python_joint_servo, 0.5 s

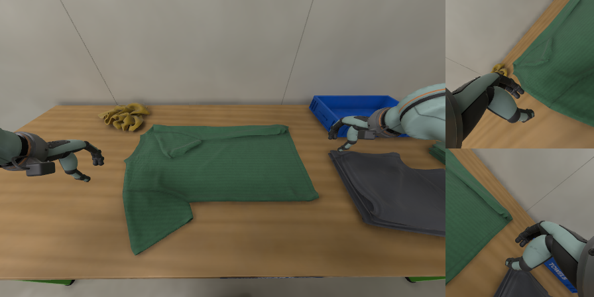R joints 66 95 -38 115 93 -74 67, 573 -341 139, 8 0 -100, 100 0 8, 36, tips 13 15 104, 18 63 106, 4 64 105. L joints 72 114 -47 134 101 -67 73, 470 328 140, -1 -1 -100, -100 -1 1, 36, tips 13 -15 105, 18 -64 105, 4 -64 105. Torso joints 133. Base. Head 0 28. Camera 243 1 439, 71 0 -70, 0 -100 0
right.servo_j([1.145, 1.655, -0.660, 2.013, 1.615, -1.300, 1.178])
right.gripper.move(0.036)
right.move_thumb(0.013, 0.015, 0.104)
right.move_index(0.018, 0.063, 0.106)
right.move_middle(0.004, 0.064, 0.105)
left.servo_j([1.259, 1.996, -0.829, 2.347, 1.755, -1.176, 1.271])
left.gripper.move(0.036)
left.move_thumb(0.013, -0.015, 0.105)
left.move_index(0.018, -0.064, 0.105)
left.move_middle(0.004, -0.064, 0.105)
torso.move(0.133)
base.move(0.000, 0.000, 0.000)
head.move(0.001, 0.488)

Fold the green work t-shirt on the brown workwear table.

right.servo_j([1.153, 1.621, -0.671, 1.982, 1.607, -1.312, 1.167])
right.gripper.move(0.037)
right.move_middle(0.004, 0.064, 0.106)
left.servo_j([1.254, 1.958, -0.831, 2.320, 1.744, -1.197, 1.275])
left.gripper.move(0.037)
left.move_index(0.018, -0.064, 0.106)
left.move_middle(0.003, -0.064, 0.105)
base.move(-0.068, -0.001, 0.000)
